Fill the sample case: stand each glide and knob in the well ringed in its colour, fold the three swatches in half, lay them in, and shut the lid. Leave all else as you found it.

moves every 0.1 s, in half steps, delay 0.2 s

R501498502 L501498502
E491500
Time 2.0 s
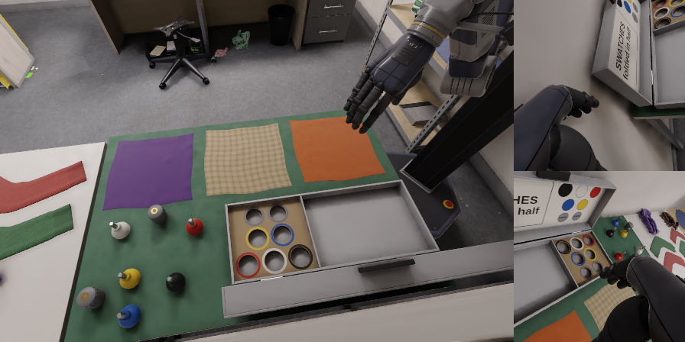C558 R562592341500600500423500437096t515488623i521606624m504606625r487607622l472604602e628598379 L642597290500600500577500564096t515512623i521394624m504394625r487393622l472396602e712604300

E469501
R501500504 E437502
E404503
E377503
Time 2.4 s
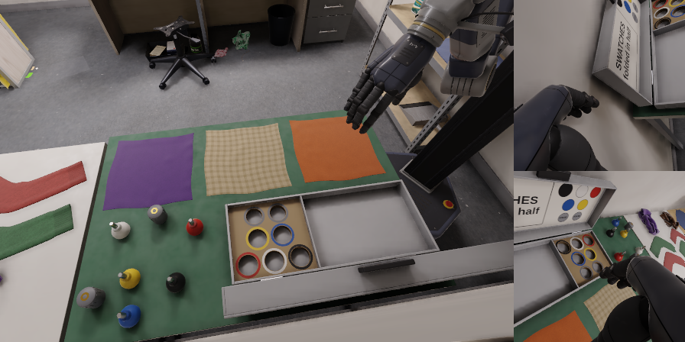C558 R562592341500600500423500437096t515488623i521606624m504606625r487607622l472604602e628598379 L642597290500600500577500564096t515512623i521394624m504394625r487393622l472396602e712604300

E361504
E357504
E367504
E389503
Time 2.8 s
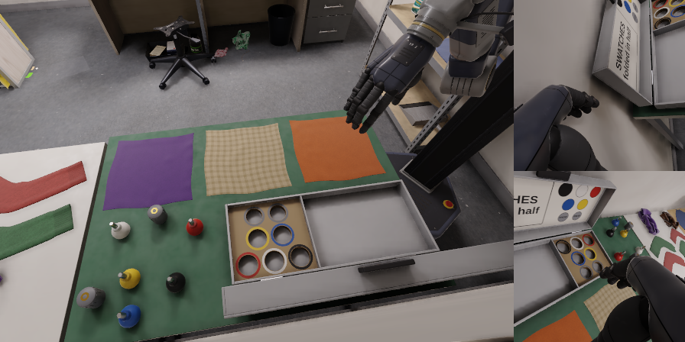C558 R562592342500600500423500437096t515488623i521606624m504606625r487607622l472604602e628598379 L642597290500600500577500564096t515512623i521394624m504394625r487393622l472396602e712604300

E421502
hold
hold
hold
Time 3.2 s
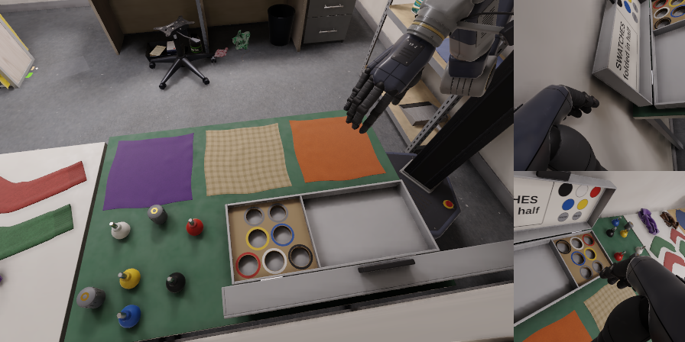C558 R562592342500600500423500437096t515488623i521606624m504606625r487607622l472604602e628598379 L642597290500600500577500564096t515512623i521394624m504394625r487393622l472396602e712604300

hold
hold
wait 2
B499499501
B496495504
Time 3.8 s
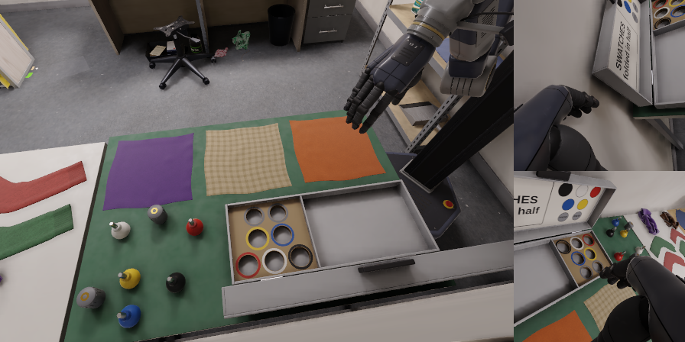C558 R562592342500600500423500437096t515488623i521606624m504606625r487607622l472604602e628598379 L642597290500600500577500564096t515512623i521394624m504394625r487393622l472396602e712604300

B492488509
B487480514
L500496510 B482473519
B478466524
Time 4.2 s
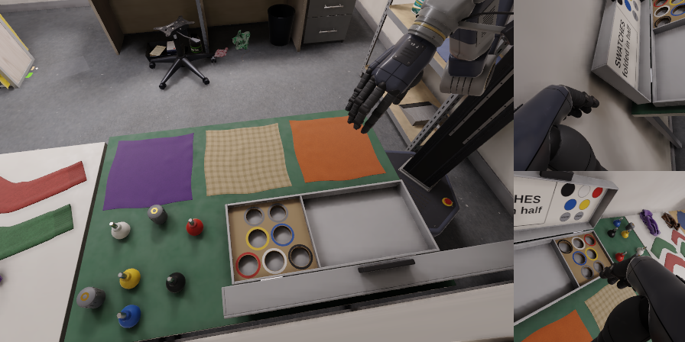C558 R563593342500600501424500435096t515488623i521606624m504606625r487607622l472604602e628598381 L644597293500600501576500565096t515512623i521394624m504394625r487393622l472396602e714604303

B475460529
B472455533
B469451536
B466447538
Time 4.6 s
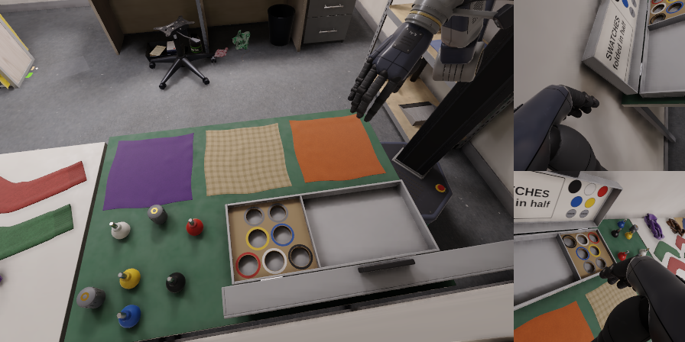C558 R566592353500600500430500429096t515488623i521606624m504606625r487607622l472604602e627598397 L651597310500600500570500572096t515512623i521394624m504394625r487393622l472396602e720604328

B464444540
B464442542
B463441542
R498500500 B463441542
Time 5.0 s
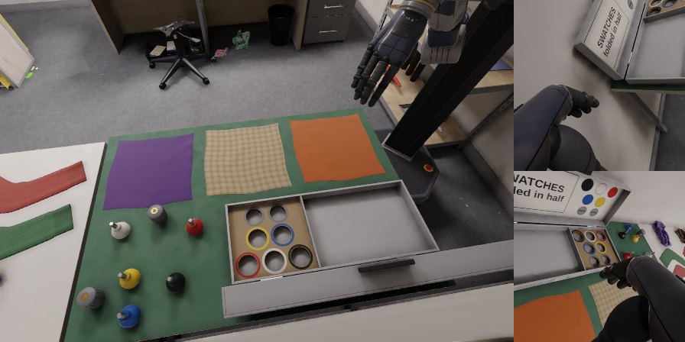C558 R569592364500600500438500422096t515488623i521606624m504606625r487607622l472604602e626598412 L658597331500600500562500579096t515512623i521394624m504394625r487393622l472396602e724604351

B463442542
B465443541
B466446539
B469450536
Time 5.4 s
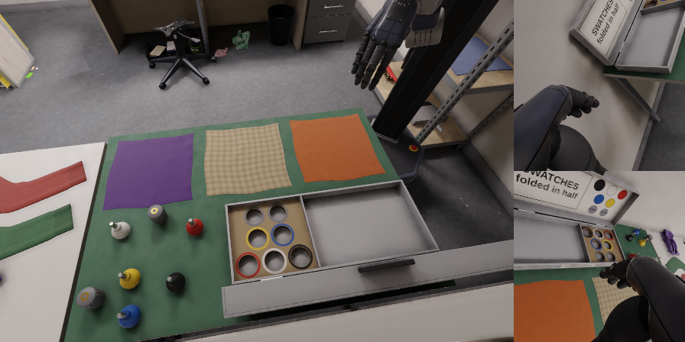C558 R571592378500600500449500414096t515488623i521606624m504606625r487607622l472604602e621598432 L662597356500600500551500586096t515512623i521394624m504394625r487393622l472396602e726604385

B471455532
B474460529
B478466525
B483473520
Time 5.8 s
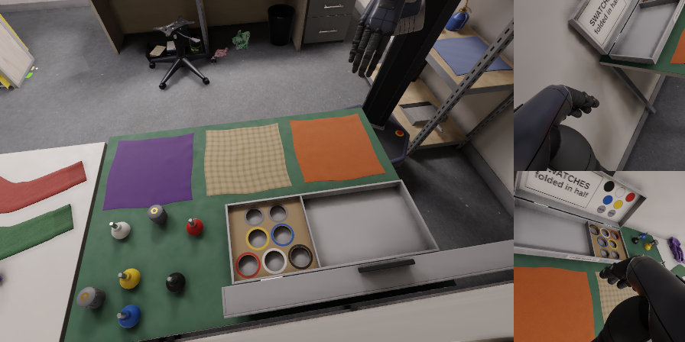C558 R570592389500600500458500409096t515488623i521606624m504606625r487607622l472604602e614598449 L664597378500600500542500591096t515512623i521394624m504394625r487393622l472396602e724604414

B487480515
B491487510
B496494504
B500496502
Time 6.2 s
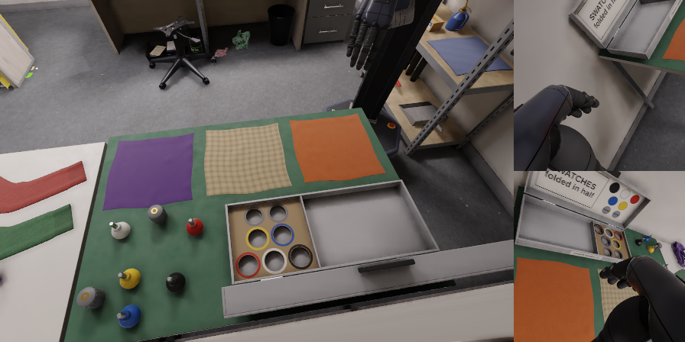C558 R569592395500600500463500407096t515488623i521606624m504606625r487607622l472604602e609598460 L664597389500600500536500593096t515512623i521394624m504394625r487393622l472396602e721604432

B502493503
B503487505
B505481507
B507475510
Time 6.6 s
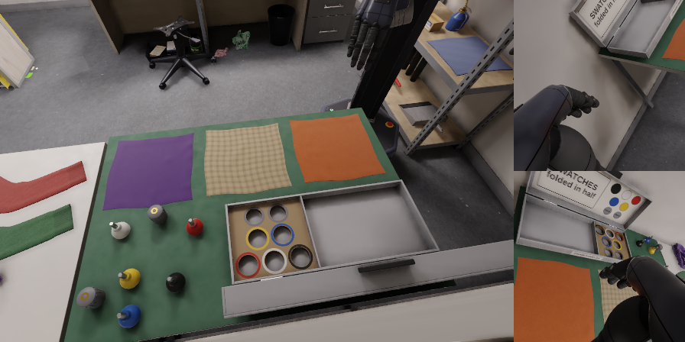C558 R569592395500600500464500407096t515488623i521606624m504606625r487607622l472604602e608598460 L663597389500600500536500593096t515512623i521394624m504394625r487393622l472396602e720604433

B509469513
B510464515
B512459517
B513454519
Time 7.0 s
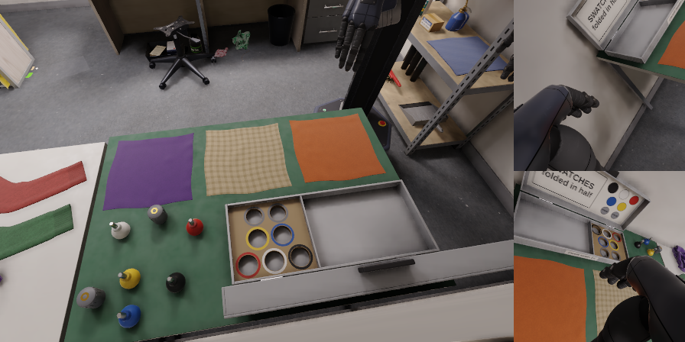C558 R561592394500600500467500406096t515488623i521606624m504606625r487607622l472604602e599598460 L655597391500600500533500595096t515512623i521394624m504394625r487393622l472396602e712604436

B515450521
B516446523
B517442524
B518439525
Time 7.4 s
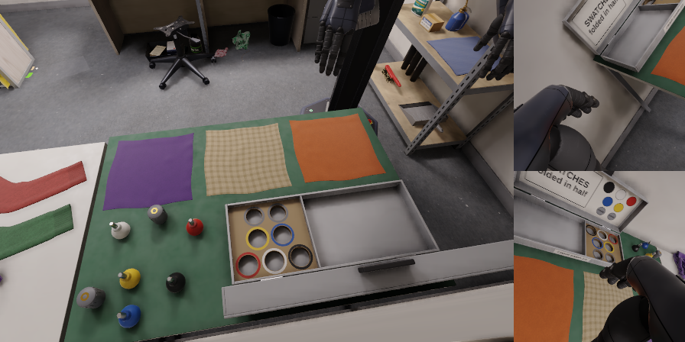C558 R547592390500600500473500404096t515488623i521606624m504606625r487607622l472604602e582598458 L641597393500600500527500596096t515512623i521394624m504394625r487393622l472396602e696604441

B519436526
B519434527
B520432528
B521431529
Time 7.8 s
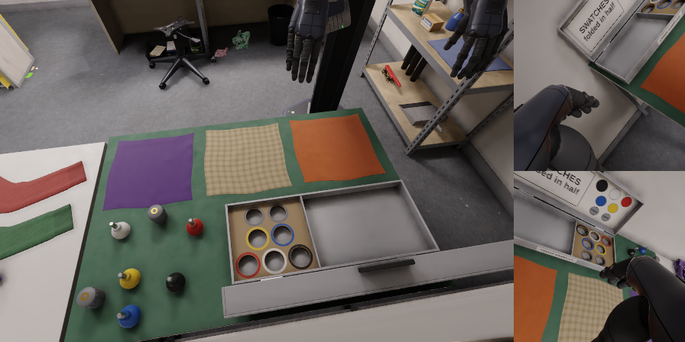C558 R526592383500600500481500402096t515488623i521606624m504606625r487607622l472604602e552598453 L620597394500600500518500598096t515512623i521394624m504394625r487393622l472396602e668604447

B521430529
B521430529
B521430529
B521431529
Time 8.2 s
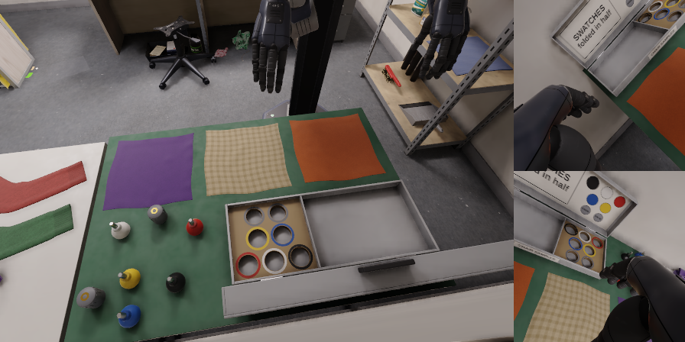C558 R509592375500600500489500401096t515488623i521606624m504606625r487607622l472604602e533598448 L601597394500600500511500599096t515512623i521394624m504394625r487393622l472396602e649604450

B520432528
B519434528
B519436527
B518439525
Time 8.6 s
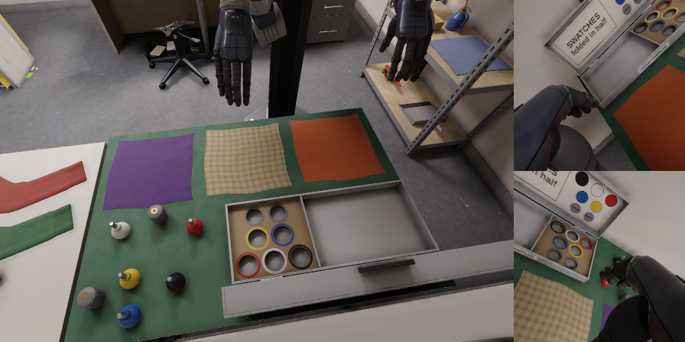C558 R488592363500600500499500400096t515488623i521606624m504606625r487607622l472604602e502598438 L578597391500600500501500600096t515512623i521394624m504394625r487393622l472396602e617604452

B517442524
B516446523
B515450521
B513455518
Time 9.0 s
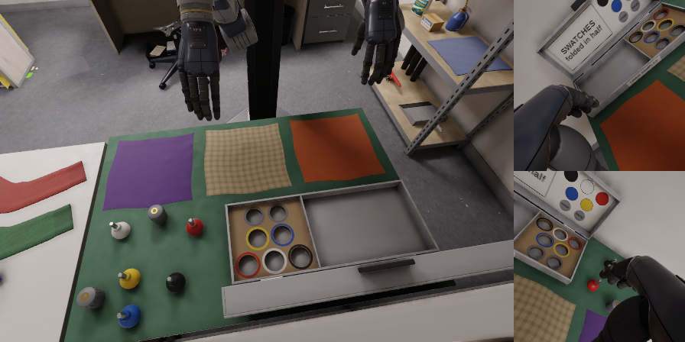C558 R475592354500600500505500400096t515488623i521606624m504606625r487607622l472604602e486598431 L563597388500600500494500600096t515512623i521394624m504394625r487393622l472396602e600604451

B511459517
B510464515
B509469513
B507475510
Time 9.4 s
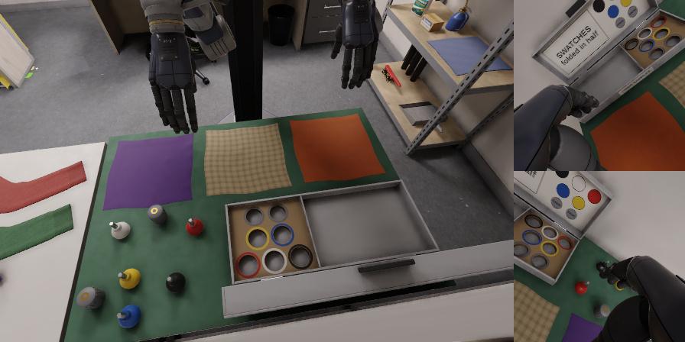C558 R464592346500600500511500401096t515488623i521606624m504606625r487607622l472604602e471598422 L550597385500600500489500599096t515512623i521394624m504394625r487393622l472396602e583604450

B505481508
B504487505
B502493503
hold
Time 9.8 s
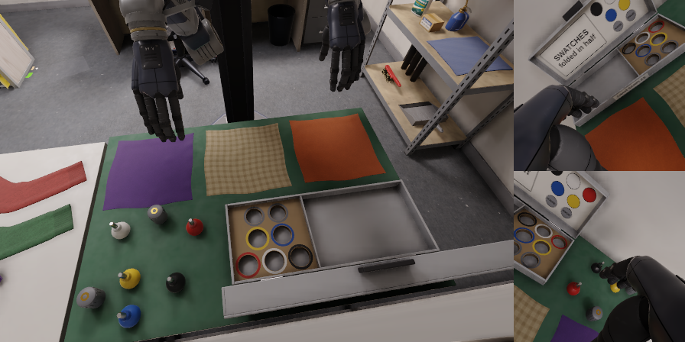C558 R459593342500600500514500401096t515488623i521606624m504606625r487607622l472604602e462598418 L544597383500600500486500599096t515512623i521394624m504394625r487393622l472396602e573604448

hold
hold
hold
hold
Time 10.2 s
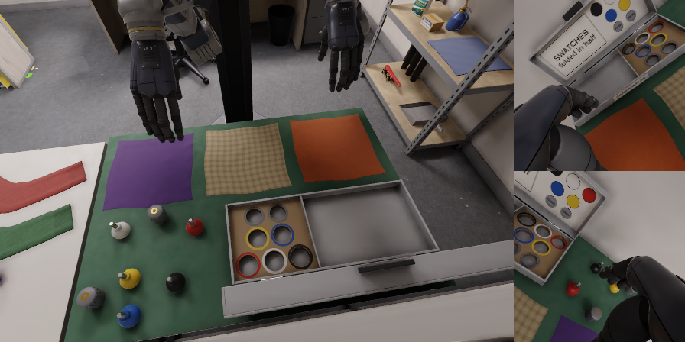C558 R459592342500600500514500401096t515488623i521606624m504606625r487607622l472604602e461598417 L544597383500600500486500599096t515512623i521394624m504394625r487393622l472396602e572604448

E501500
E515502
E543505
E577509
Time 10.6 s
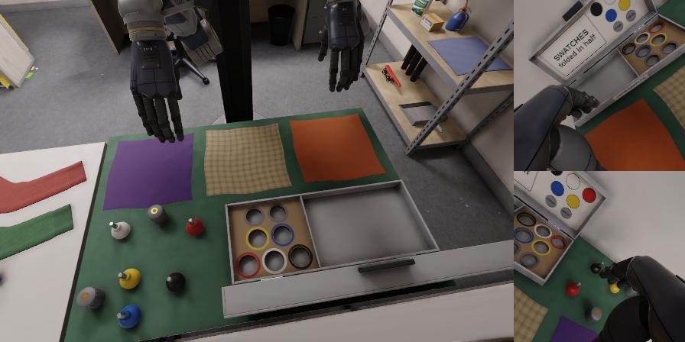C558 R459592341500600500514500401096t515488623i521606624m504606625r487607622l472604602e461598417 L543597383500600500486500599096t515512623i521394624m504394625r487393622l472396602e572604448

E607512
E624514
E627515
E613513
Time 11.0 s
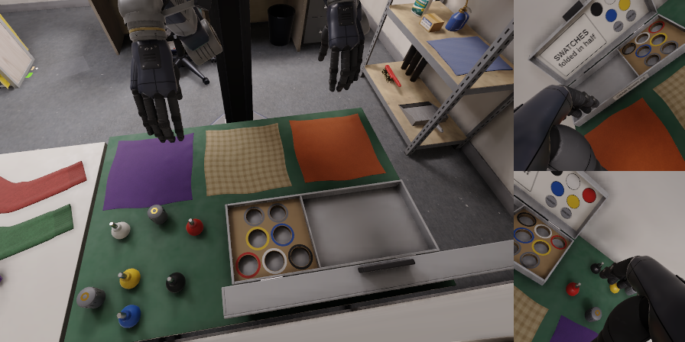C558 R459592341500600500514500401096t515488623i521606624m504606625r487607622l472604602e461598417 L543597383500600500486500599096t515512623i521394624m504394625r487393622l472396602e572604448

E585510
hold
hold
hold
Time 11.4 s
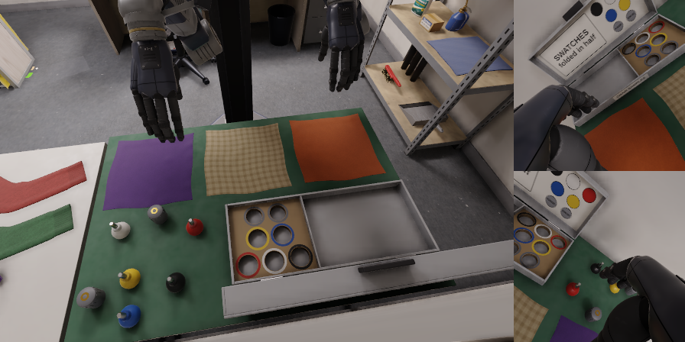C558 R459592341500600500514500401096t515488623i521606624m504606625r487607622l472604602e461598417 L544597383500600500486500599096t515512623i521394624m504394625r487393622l472396602e572604448

hold
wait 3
B501500500
B508501500
B519503500
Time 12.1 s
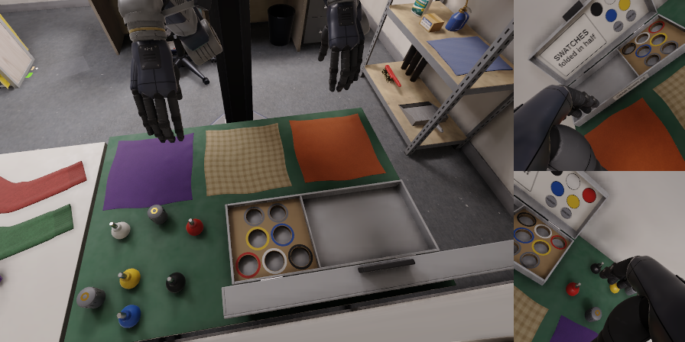C558 R459592341500600500514500401096t515488623i521606624m504606625r487607622l472604602e461598417 L543597383500600500486500599096t515512623i521394624m504394625r487393622l472396602e572604448

B531504500
B540505500
B546506500
B549507500
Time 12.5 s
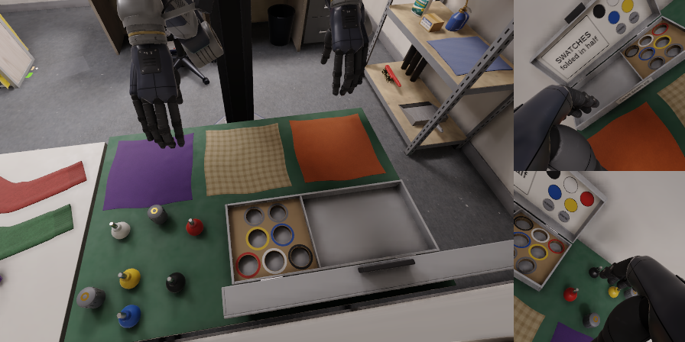C558 R460592335500600500514500401096t515488623i521606624m504606625r487607622l472604602e463598409 L545597376500600500486500599096t515512623i521394624m504394625r487393622l472396602e574604441

B549507500
B545506500
B538505500
B529504500
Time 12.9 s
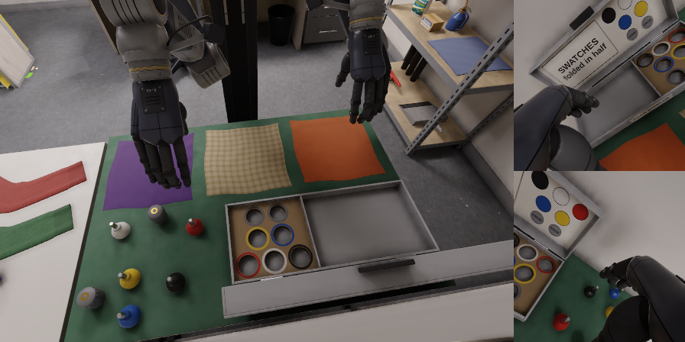C558 R467593311500600500514500401096t515488623i521606624m504606625r487607622l472604602e470598385 L552597352500600500486500599096t515512623i521394624m504394625r487393622l472396602e581604416

B519503500
hold
hold
hold
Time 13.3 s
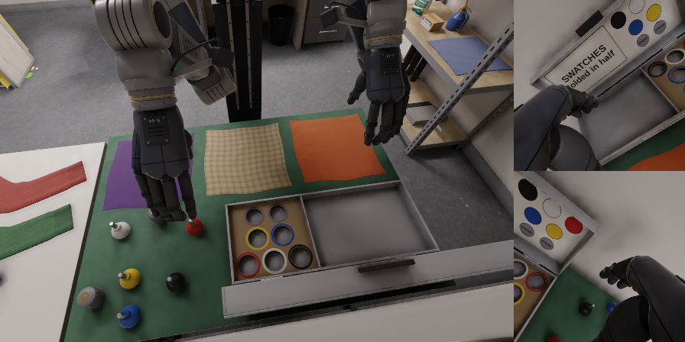C558 R470593300500600500514500401096t515488623i521606624m504606625r487607622l472604602e472598377 L555597342500600500486500599096t515512623i521394624m504394625r487393622l472396602e583604408

hold
hold
hold
hold
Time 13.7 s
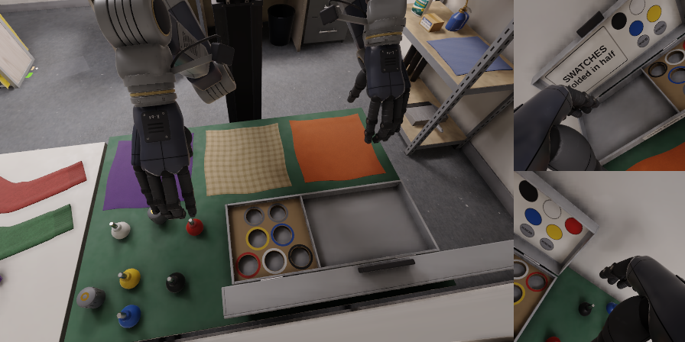C558 R470592302500600500514500401096t515488623i521606624m504606625r487607622l472604602e472598376 L555597343500600500486500599096t515512623i521394624m504394625r487393622l472396602e583604408

hold
hold
hold
Ri501500500r500489501l500498501
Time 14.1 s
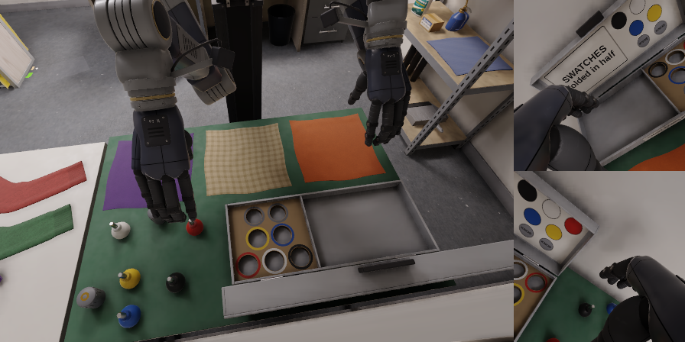C558 R470592301500600500514500401096t515488623i521606624m504606625r487607622l472604602e472598376 L555597342500600500486500599096t515512623i521394624m504394625r487393622l472396602e583604408

Ri502500500m501500500r500458494l502476507
Ri502500500m502500500r502437467l506446496
Rm502500500r503451448l507440468
Rr502479458l505464455
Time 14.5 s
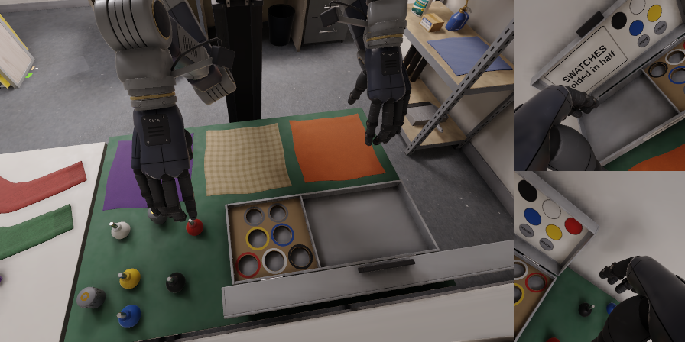C558 R470592301500600500514500401096t515488623i522605624m504606625r487588622l472596606e472598376 L555597342500600500486500599096t515512623i521394624m504394625r487393622l472396602e583604408

Rl501490466
Rl500501485
Rt500501500i500498501m500499500r500501495
R492504497t500509501i500488501m500491500r500501496l501501497
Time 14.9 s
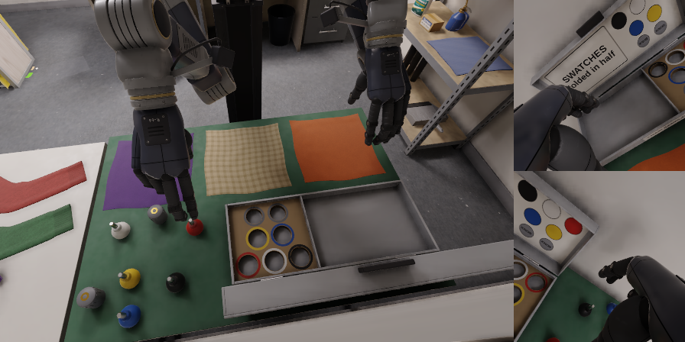C558 R470592301500600500514500401096t515488623i523606624m506606625r490539571l479538566e472598376 L555597342500600500486500599096t515512623i521394624m504394625r487393622l472396602e583604408

R481512491498500500500t500511501i500486501m500488500
R470522484496500499500t500514501i501489500m500488500l500500499
R463530477494500499500t500512500i501490500m500488500
R461534474494500499500t500512500i500489500m500488500
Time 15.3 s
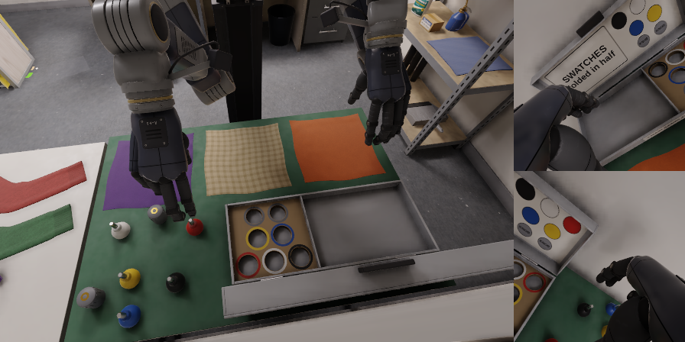C558 R469594300500600500514500401085t515496624i523594626m506598625r490540566l479539560e471599376 L555597342500600500486500599096t515512623i521394624m504394625r487393622l472396602e583604408

R461536474494500499500t500513500i500489500m500488500
R463536475494500497500t500512500i500489500m500488500
R467540475494498499500t500504500i500498500m500498500
R471540474492498499500t501519497i499490498m500491498r500500498l501500498
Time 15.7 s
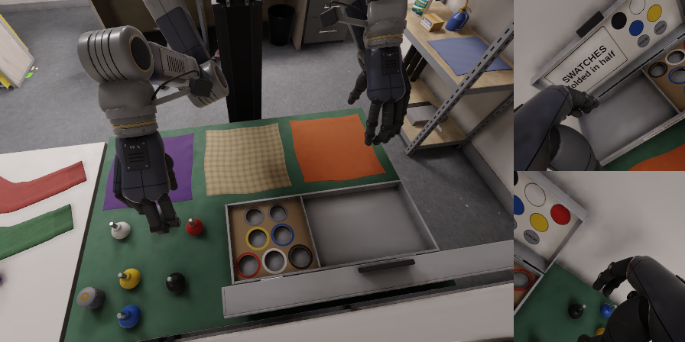C558 R461601294500600496514496401056t515511624i524581626m506583625r490540566l478539560e467602377 L555597342500600500486500599096t515512623i521394624m504394625r487393622l472396602e583604408

R475540474492500499500t500503500i500497500m500496500r500500499l501500500
R477540475494500499500t500502500i500497500m500498500
R481542475494500499500t499494501i500502501m500500501r500500501l500500501
R485540476492500499500i500501500
